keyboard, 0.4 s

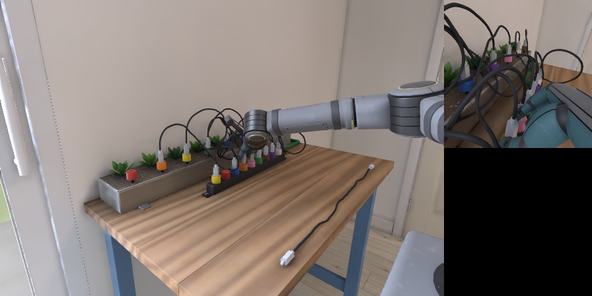R 67 274 794, -43 78 45, 68 -5 73, 13, tips 11 20 104, 13 56 105, 5 37 62. Base. Camera 354, 0 30 95, 100 1 0

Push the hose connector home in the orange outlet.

> r5 i1 x2 thumb 0 2 0
